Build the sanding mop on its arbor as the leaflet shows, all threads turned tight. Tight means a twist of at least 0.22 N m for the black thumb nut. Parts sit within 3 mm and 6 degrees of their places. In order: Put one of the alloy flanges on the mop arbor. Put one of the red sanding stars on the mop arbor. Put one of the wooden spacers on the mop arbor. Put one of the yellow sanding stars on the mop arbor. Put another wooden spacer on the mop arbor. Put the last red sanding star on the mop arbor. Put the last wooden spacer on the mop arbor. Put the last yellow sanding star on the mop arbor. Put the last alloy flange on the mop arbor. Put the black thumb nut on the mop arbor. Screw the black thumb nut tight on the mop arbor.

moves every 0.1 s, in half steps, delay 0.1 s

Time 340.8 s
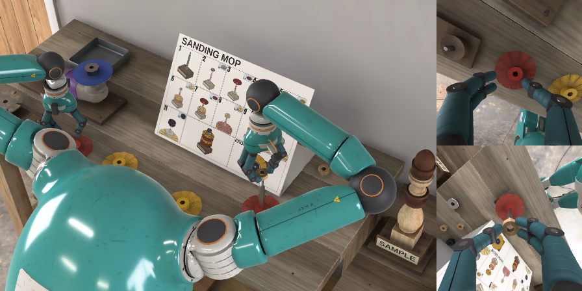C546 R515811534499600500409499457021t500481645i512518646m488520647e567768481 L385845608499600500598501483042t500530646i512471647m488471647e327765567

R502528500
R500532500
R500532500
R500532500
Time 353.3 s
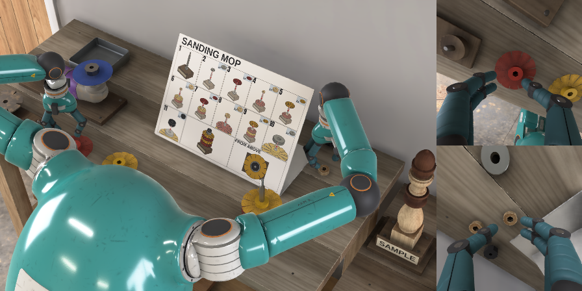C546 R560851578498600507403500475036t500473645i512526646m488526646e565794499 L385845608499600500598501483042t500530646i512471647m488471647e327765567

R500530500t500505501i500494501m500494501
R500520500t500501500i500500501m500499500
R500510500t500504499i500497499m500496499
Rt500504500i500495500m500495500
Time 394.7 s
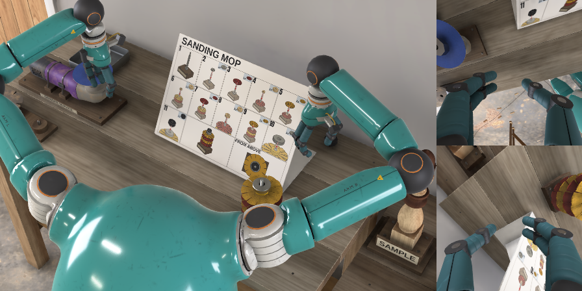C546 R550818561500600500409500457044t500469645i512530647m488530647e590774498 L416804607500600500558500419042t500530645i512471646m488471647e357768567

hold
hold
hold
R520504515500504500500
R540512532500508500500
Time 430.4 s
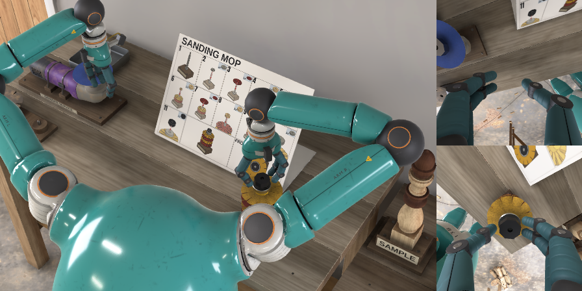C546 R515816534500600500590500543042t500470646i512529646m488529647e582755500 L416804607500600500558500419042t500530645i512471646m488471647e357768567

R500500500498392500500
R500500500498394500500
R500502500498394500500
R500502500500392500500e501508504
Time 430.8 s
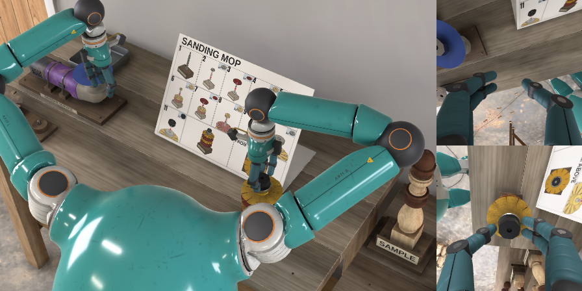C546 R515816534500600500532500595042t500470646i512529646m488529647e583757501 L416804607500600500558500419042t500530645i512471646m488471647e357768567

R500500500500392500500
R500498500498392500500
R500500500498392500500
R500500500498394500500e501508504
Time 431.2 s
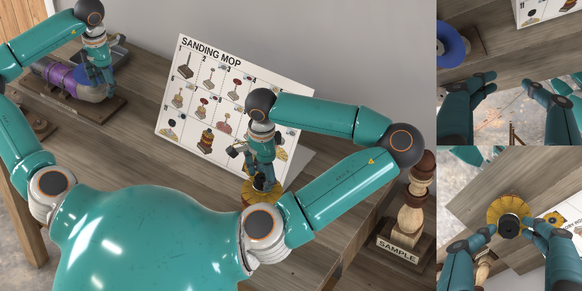C546 R515816534500600500454500589042t500470646i512529646m488529647e583760503 L416804607500600500558500419042t500530645i512471646m488471647e357768567

R500500500498394500500
R500500500500392500500
R500500500500392500500
R500500500498394498500e501506508
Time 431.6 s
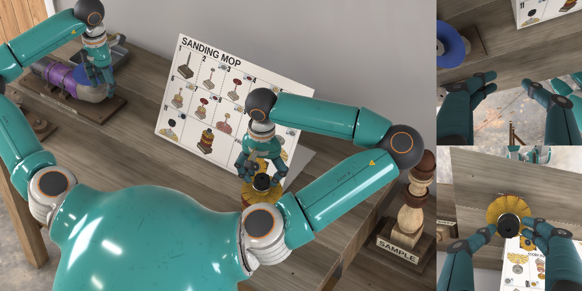C546 R515816534499600500404499528042t500470646i512529646m488529647e584762504 L416804607500600500558500419042t500530645i512471646m488471647e357768567

R500500500498394498500
R500500500498392500500
R500502500498392500500
R500500500500392500500e501510504
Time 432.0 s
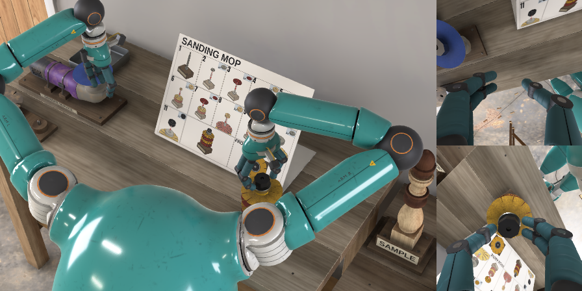C546 R515816533500600500413500451042t500470646i512529646m488529647e584765506 L416804607500600500558500419042t500530645i512471646m488471647e357768567

R500500500500392500500
R500500500498394500500
R500500500498394500500e501514508
R500500500498398500500t500505499i500496500m500495499
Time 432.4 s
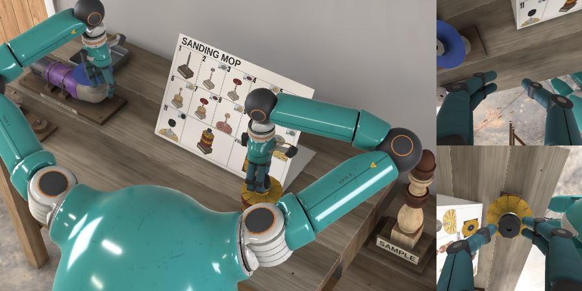C546 R515816533500600500474500403042t500470646i512529646m488529647e584768507 L416804607500600500558500419042t500530645i512471646m488471647e357768567

R500500500500430498500t500506499i500489500m500489499
R500500500500468500500t500506500m500490500
R500500500500490500500t500505500i500495500m500496500
Rt500501500i500499500m500501500
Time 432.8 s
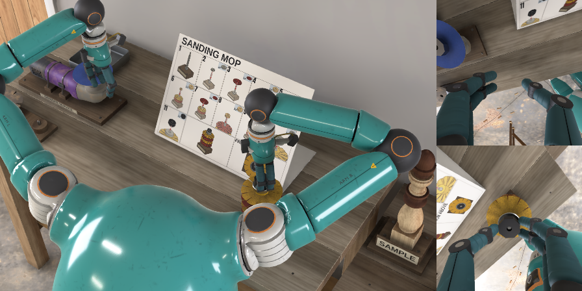C546 R515816533500600500517500402031t500475646i512523647m488522647e584770509 L416804607500600500558500419042t500530645i512471646m488471647e357768567

Rt500507497i500494498m500496498
Rt500514495i500488496m500489496
R500500500500508500500t500518493i500484494m500486495
R500500500500544500500i500485495
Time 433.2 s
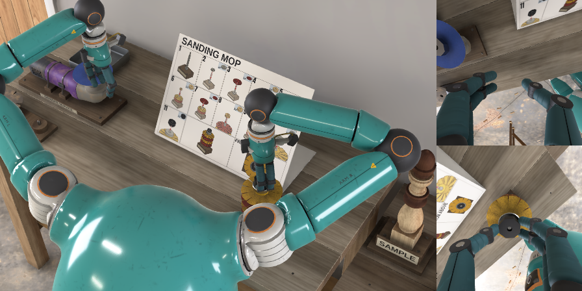C546 R515816533500600500517500401029t500476645i512523647m488521646e584770509 L416804607500600500558500419042t500530645i512471646m488471647e357768567

R500500500502582500500i500485495m500487496e499484490
R500500500502602500500
R500500500502606500500
R500500500502606500500t500517494e499482490
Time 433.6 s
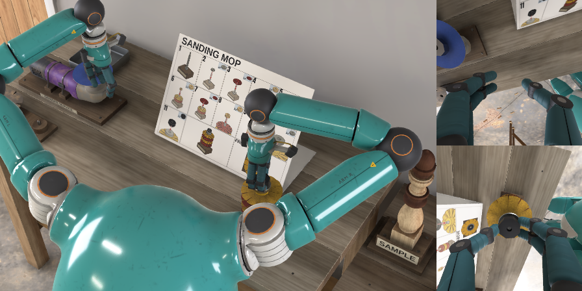C546 R515817533500600500458500409028t500477645i512522646m488521646e584768507 L416804607500600500558500419042t500530645i512471646m488471647e357768567

R500500500502606500500
R500500500502606502500
R500500500502606502500
R500500500502606500500
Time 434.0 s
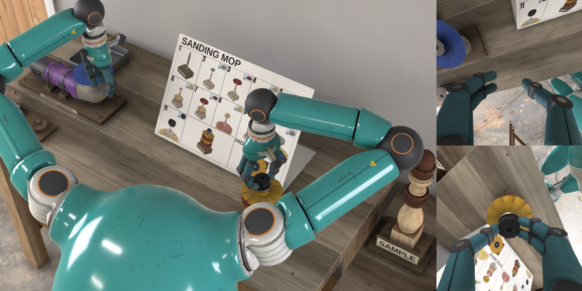C546 R515817534500600500406500466028t500477645i512522646m488520646e584765505 L416804607500600500558500419042t500530645i512471646m488471647e357768567

R498500500500606500500e495482493
R498500500500606500500
R498500500502606500500
R498500500502606500500
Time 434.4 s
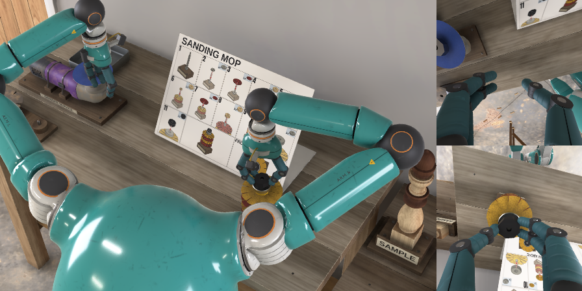C546 R515817534500600500410500543028t500476645i512522646m488520646e584762504 L416804607500600500558500419042t500530645i512471646m488471647e357768567

R498500500502606500500
R498500500502606500500e497484492
R498500500502608502500
R498500500502608502500
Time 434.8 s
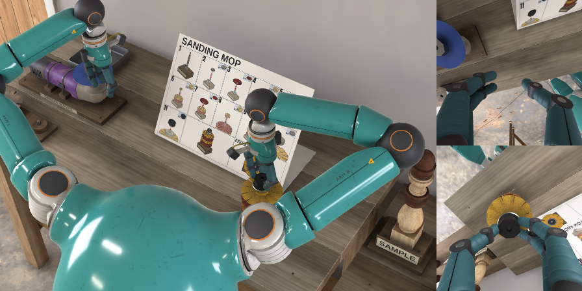C546 R515817533500600500468500595028t500476645i512522646m488520646e583760503 L416804607500600500558500419042t500530645i512471646m488471647e357768567

R498500500502606500500
R496500501502606500500e495486495
R496500501502604500500
R498498502502592500500
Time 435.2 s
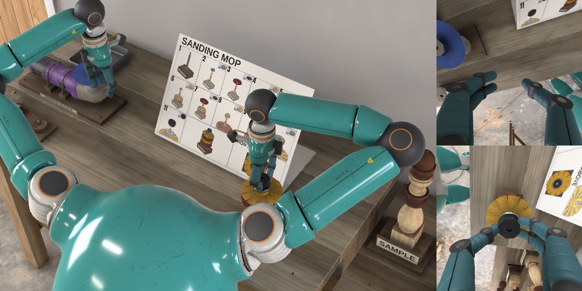C546 R515817533500600500545500589028t500477645i512522646m488521646e583757501 L416804607500600500558500419042t500530645i512471646m488471647e357768567

R498500502502580500500
R498500502502566502500
R498500502502554500500
R498500502500544500500
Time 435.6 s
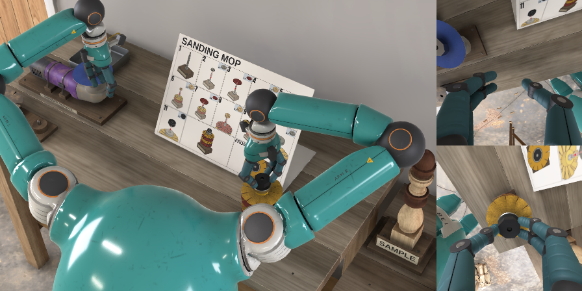C546 R515817533500600500586500552028t500477645i512522646m488521646e582756500 L416804607500600500558500419042t500530645i512471646m488471647e357768567

R498500502500536500500e496490497
R498500502500528500500
R497500504502522500500
hold
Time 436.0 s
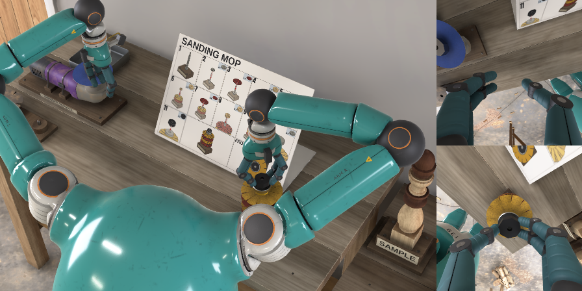C546 R515817533500600500596500530027t500477645i512522646m488520646e582755500 L416804607500600500558500419042t500530645i512471646m488471647e357768567

hold
R499498504500502500500
hold
Rt500513496i500489497m500491497
Rt500504499i500496499m500497499
R500498502t500499500i500501500m500501500
R500496502t500498500i500502500m500502500
R500496502t500497500i500503500m500503500
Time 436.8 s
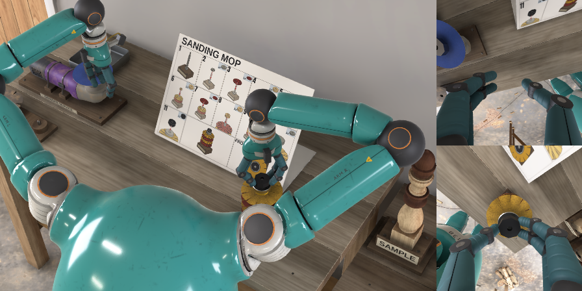C546 R515817533500600500596500527029t500476645i512523646m488521646e582755499 L416804607500600500558500419042t500530645i512471646m488471647e357768567

R500494502t500496500i500504500m500504500
R500490500t500491500i500508500m500511500
R500476498t500493500m500509500
R503460496
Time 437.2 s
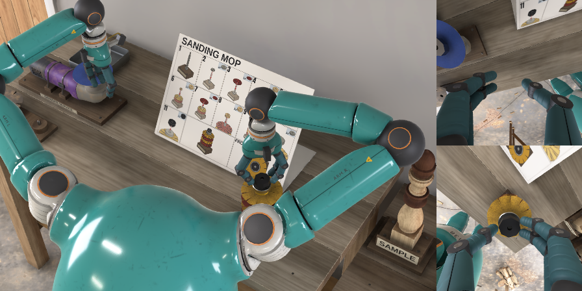C546 R515815533500600500597500526039t500471645i512527647m488526646e582754499 L416804607500600500558500419042t500530645i512471646m488471647e357768567

R508448487m500503500
R518442474
R535454454i500501500
R545472438
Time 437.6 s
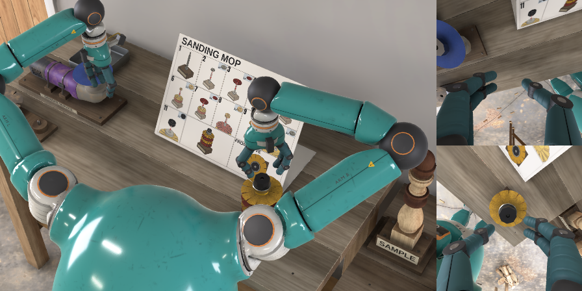C546 R517805530500600500597500526049t500466645i512532647m488533646e583753494 L416804607500600500558500419042t500530645i512471646m488471647e357768567

R546486436
R540494443
R533500456
R525500467
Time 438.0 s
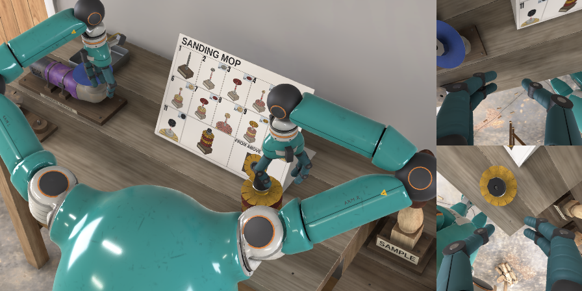C546 R526800518500600501597500526049t500466645i512533647m488533646e588758478 L416804607500600500558500419042t500530645i512471646m488471647e357768567

R513500482
hold
hold
hold
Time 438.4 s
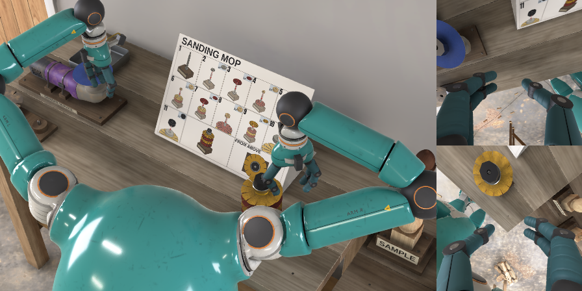C546 R530800513500600500597500526049t500466645i512533647m488533646e590762472 L416804607500600500558500419042t500530645i512471646m488471647e357768567

hold
hold
hold
hold
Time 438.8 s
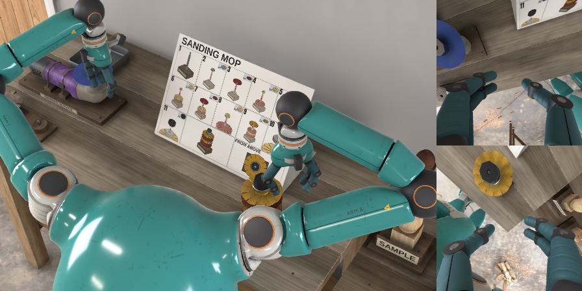C546 R530800513500600500597500526049t500466645i512533647m488533646e590761472 L416804607500600500558500419042t500530645i512471646m488471647e357768567

hold
hold
hold
hold
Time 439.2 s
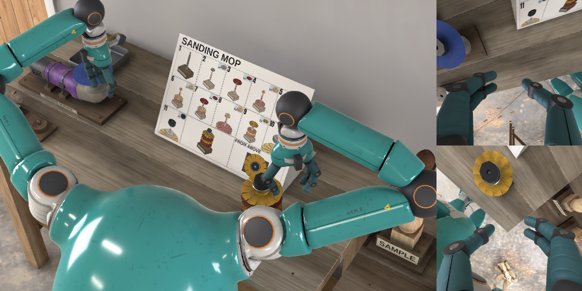C546 R529800513500600500597500526049t500466645i512533647m488533646e590761473 L416804607500600500558500419042t500530645i512471646m488471647e357768567

done
